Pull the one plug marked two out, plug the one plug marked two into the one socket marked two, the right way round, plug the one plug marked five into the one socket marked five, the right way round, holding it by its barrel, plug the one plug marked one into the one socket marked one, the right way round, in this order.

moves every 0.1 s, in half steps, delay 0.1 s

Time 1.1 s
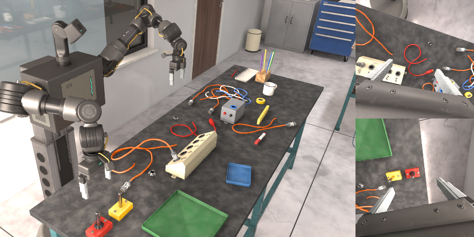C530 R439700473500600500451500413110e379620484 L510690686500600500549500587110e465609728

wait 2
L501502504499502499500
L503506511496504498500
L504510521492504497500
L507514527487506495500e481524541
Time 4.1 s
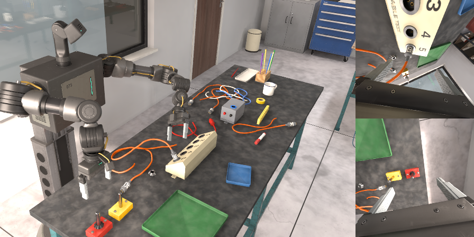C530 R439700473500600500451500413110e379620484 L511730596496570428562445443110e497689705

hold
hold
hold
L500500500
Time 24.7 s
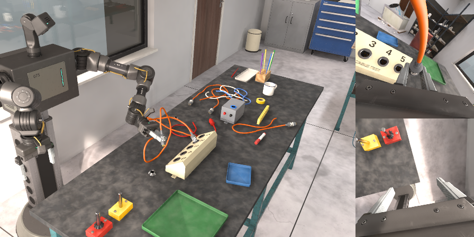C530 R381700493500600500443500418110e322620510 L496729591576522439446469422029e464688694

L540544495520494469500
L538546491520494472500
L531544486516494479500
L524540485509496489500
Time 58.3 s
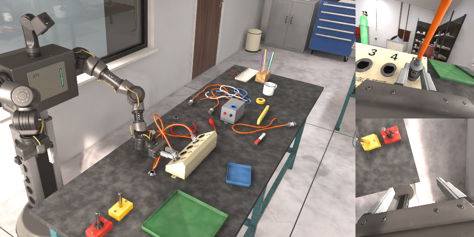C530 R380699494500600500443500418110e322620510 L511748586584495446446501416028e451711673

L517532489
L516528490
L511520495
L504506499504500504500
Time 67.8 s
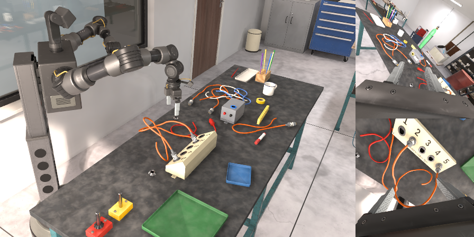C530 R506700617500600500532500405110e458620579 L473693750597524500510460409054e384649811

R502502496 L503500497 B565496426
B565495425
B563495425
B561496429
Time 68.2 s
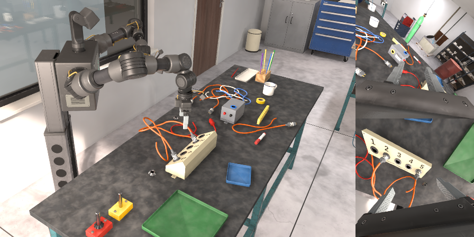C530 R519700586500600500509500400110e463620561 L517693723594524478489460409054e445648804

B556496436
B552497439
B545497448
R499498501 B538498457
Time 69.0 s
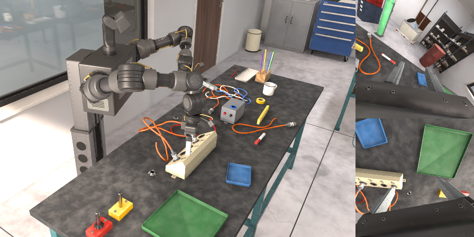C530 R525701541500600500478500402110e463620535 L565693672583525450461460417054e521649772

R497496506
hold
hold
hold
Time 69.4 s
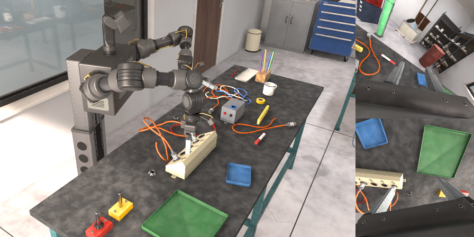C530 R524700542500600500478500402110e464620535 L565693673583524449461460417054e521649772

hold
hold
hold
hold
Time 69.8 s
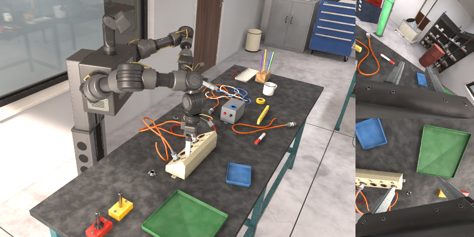C530 R524700541500600500478500403110e464620535 L565693672583524449461460417054e522649772

hold
L495508530497502506500 B500500500
L487514562491502514500
L484518582485502522500
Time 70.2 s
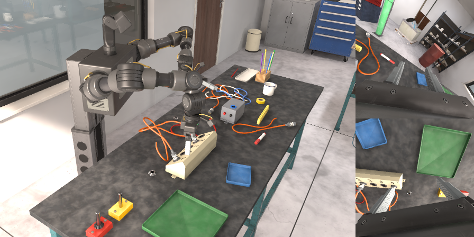C530 R524700541500600500478500403110e463620535 L565693674582525449461459418054e520650775

L483520583482504528500e427518595
L483522580481504532500
L483524575482504534500
L484524570482504534500
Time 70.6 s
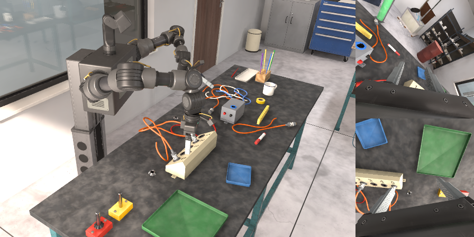C530 R524700542500600500478500403110e464620535 L561698691575534443469442424054e505654794

L486524572484502535500e422526561
L486524572485500536500
L484524570485500536500
L486524566487500535500
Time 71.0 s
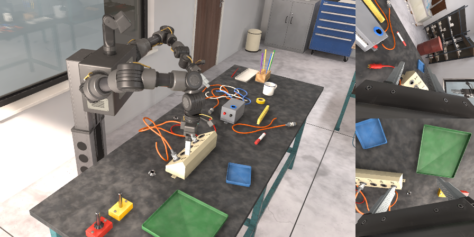C530 R524700541500600500478500403110e463620535 L558703707564544437485427433054e488659808

L486526563488498537500
L486526563488498537500
L486526563488498537500
L486528563491496537500
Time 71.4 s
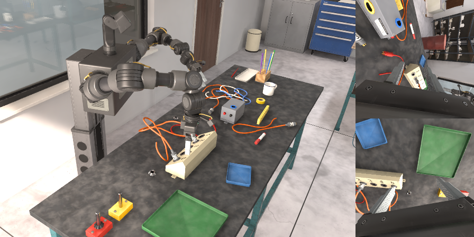C530 R524700541500600500478500403110e463620535 L555708721552553433506419441054e477663814

L486528563494496537500
L486530561494496537500
L486530558492494538500
L486532555495494538500
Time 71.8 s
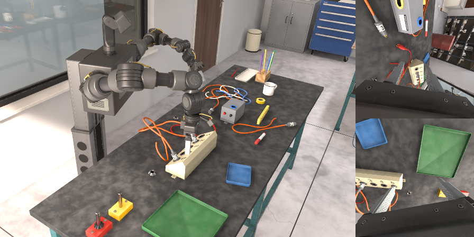C530 R524700541500600500478500403110e463620535 L551714734539560430529420447054e471665816

L486532558496494540500
L486532555498494538500
L488534553499494537500
L488536551499492537500
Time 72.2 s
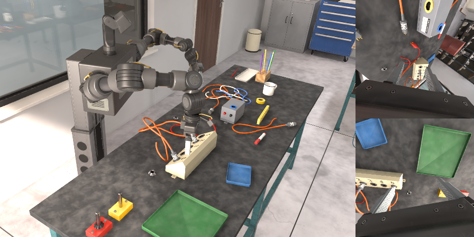C530 R524700541500600500478500403110e463620535 L548721746524566429553430452054e471665816

L486538549501492538500
L485538548503492538500
L486540546505492537500
L486542544505492537500
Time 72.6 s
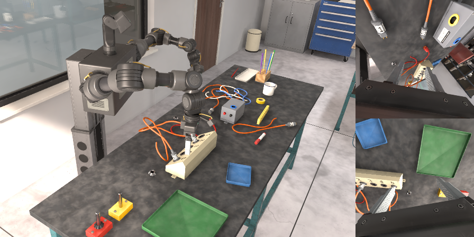C530 R524700541500600500478500403110e463620535 L545729757509571430573448456054e476664814

L486544541505492537500
L488548537508490537500
L488552534509490536500
L487556527509490536500
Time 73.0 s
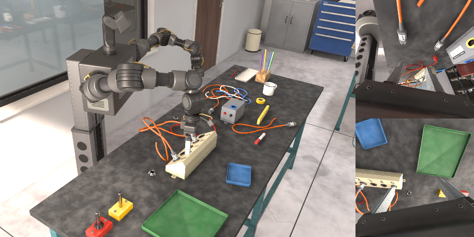C530 R524700541500600500478500403110e463620535 L543738766494574433587471460054e486663809

L488560520511492534500
L490562510509494527500
L491558503507496519500
L494538500504496510500
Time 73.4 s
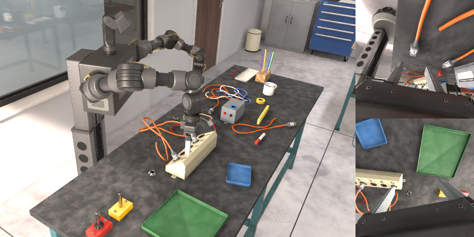C530 R524700541500600500478500403110e463620535 L540751770480575437594495465054e498666802

hold
hold
hold
L496522490
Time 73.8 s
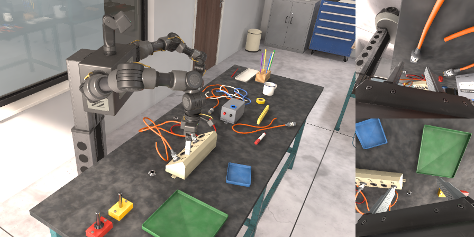C530 R524700541500600500478500403110e463620535 L539756770478575437594500467054e500668800

L492544483
L492548483
L495538486500500500500
L495528489
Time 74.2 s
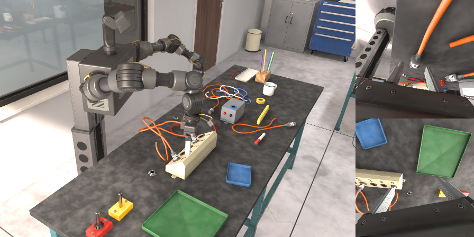C530 R524700541500600500478500403110e463620535 L538764767478575437594500466054e500673799

L497518491
L499508496
hold
hold
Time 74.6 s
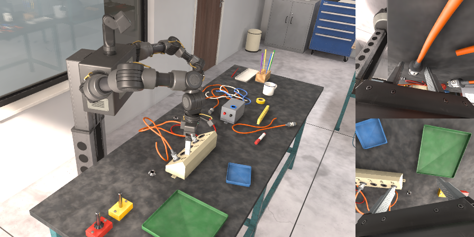C530 R524700541500600500478500403110e463620535 L538767766477575438594500466054e500675799

L500500500500500500460
L500500500500500500460
L499500499500500500460
L499500499500500500463
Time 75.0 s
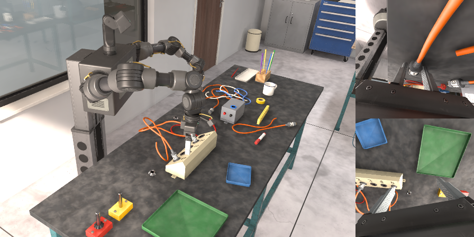C530 R524700541500600500478500403110e463620535 L538767766477575438594500466029e500675799

L500500500
hold
L503482503
L508448503
L517416506501500499500
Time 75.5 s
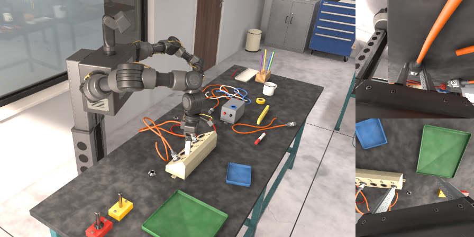C530 R524700541500600500478500403110e463620535 L538766766477575438594500466029e500674799

L521398510503500497500
L527392513503496494500
L535392516506494492500
L541394519509490486500
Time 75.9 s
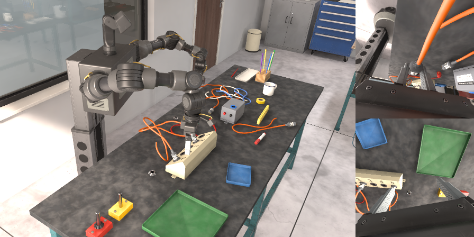C530 R524700541500600500478500403110e464620535 L542746768481576439595498468029e498664801

L545398521513488482500
L545402521516484476500
L548404521519482474500e461464520
L549408519520480472500e466464516
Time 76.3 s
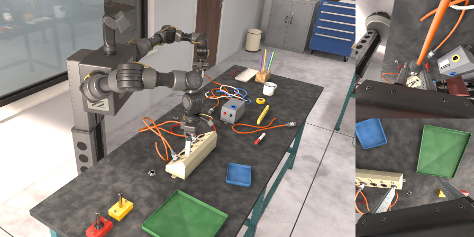C530 R524700541500600500478500403110e464620535 L551724773496583445596488476029e492656805

L551414518520480472500e473472512
L548422512519480471500e473478512
L545426509519480471500e479486509
L541426502520478472500e486488505
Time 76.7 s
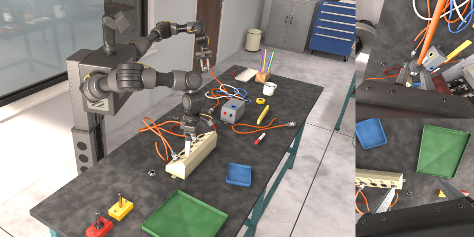C530 R524700541500600500478500403110e464620535 L563704777524588460594469488029e485649808

L537426495520478475500e490482501
L532422481519474479500e499466493
L522418462516470485500e509446480
L511420442513470493500e518426466
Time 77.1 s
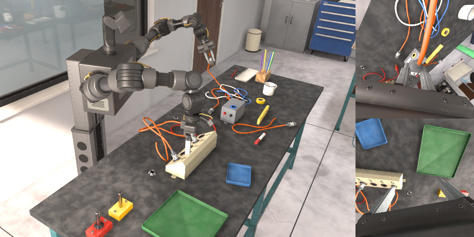C530 R524700541500600500478500403110e463620535 L570690776543587476590456498029e484645808

L496426424506472503500e524412452
L483436413501474510500e524408444
L474444409500478514500e521408435
L468452403498480516500e518412430
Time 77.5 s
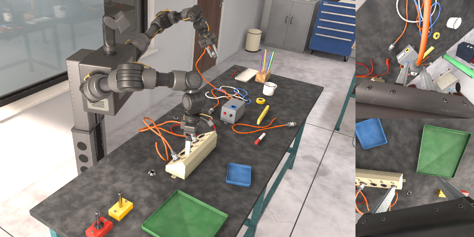C530 R524700541500600500478500403110e463620535 L569673758545589491589456516029e489623795

L462458400497480517500e514416425
L461462399497480517500e511422422
L462466400497482517500e507428421
L464472407497484517500e506436422
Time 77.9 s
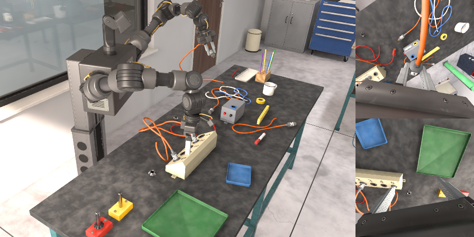C530 R524700541500600500478500403110e463620535 L563666740537593494589466529029e492610783

L468478417495486515500e507452432
L476484440497490511500
L489494474
L497498497500500503500
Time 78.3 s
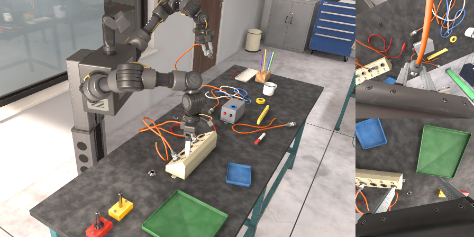C530 R524700541500600500478500403110e464620535 L556661722528596496589475539029e493600769

hold
hold
hold
hold
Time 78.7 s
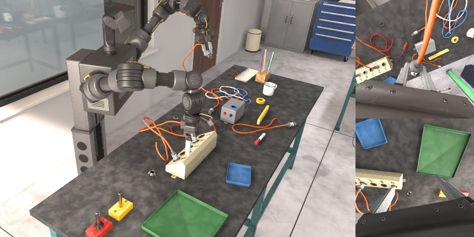C530 R524700541500600500478500403110e463620535 L556661722527596495589477539029e493600769

L500500497
L500500497
hold
hold
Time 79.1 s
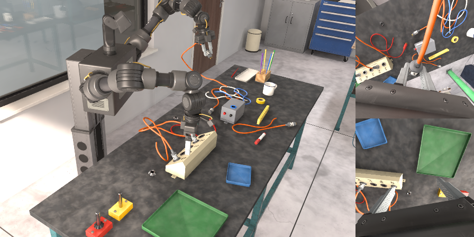C530 R524700541500600500478500403110e463620535 L556661721527596495589477539029e494600769

hold
hold
hold
hold
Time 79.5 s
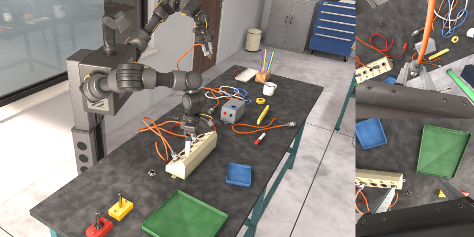C530 R524700541500600500478500403110e463620535 L556661721527596495589477539029e494600768

hold
hold
hold
hold
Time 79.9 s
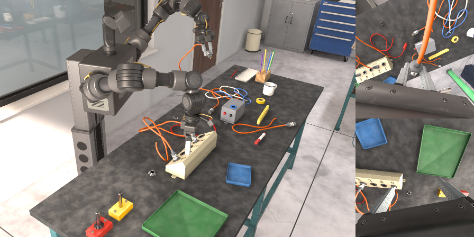C530 R524700541500600500478500403110e463620535 L556661721527596495589477539029e494600769

hold
hold
hold
hold
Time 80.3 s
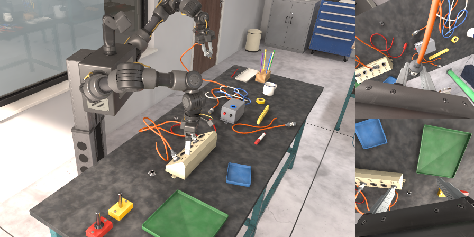C530 R524700541500600500478500403110e463620535 L556661721527596495589477539029e494600768

hold
hold
hold
hold
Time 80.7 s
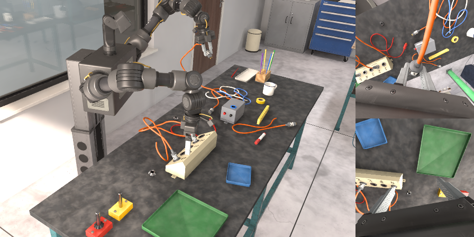C530 R524700541500600500478500403110e463620535 L556661721527596495589477539029e494600768

hold
hold
hold
hold
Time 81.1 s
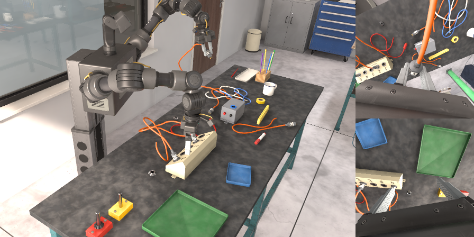C530 R524700541500600500478500403110e463620535 L556661721527596495589477539029e494600768

hold
hold
hold
hold
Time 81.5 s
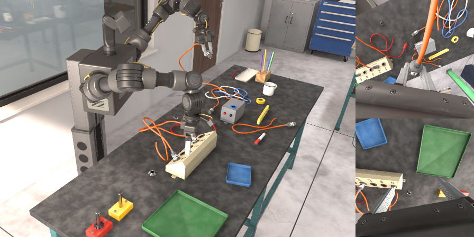C530 R524700541500600500478500403110e463620535 L556661721527596495589477539029e494600768

hold
hold
hold
hold
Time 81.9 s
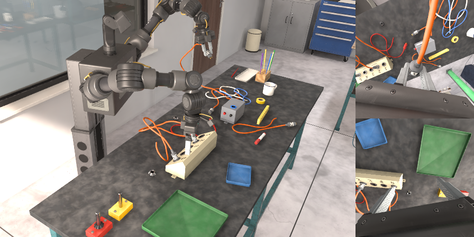C530 R524700541500600500478500403110e463620535 L556661721527596495589477539029e494600768

hold
hold
hold
hold
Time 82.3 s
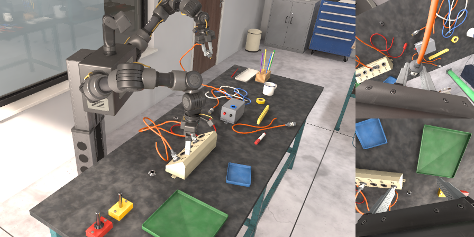C530 R524700541500600500478500403110e463620535 L556661721527596495589477539029e494600768

hold
hold
hold
hold
